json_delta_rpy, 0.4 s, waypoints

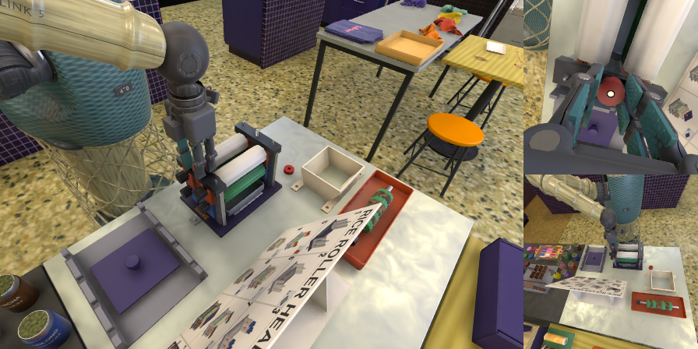R 609 -134 1033, 0 0 -100, 98 -20 0, 29. Base. Camera 914 -418 1432, -32 60 -73, 86 51 5

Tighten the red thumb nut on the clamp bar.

{"arm": {"position": {"x": 0.1, "y": -0.5, "z": 0.8}, "rotation": {"roll": 0.1, "pitch": 0.0, "yaw": -0.3}, "grip": 0.35}}
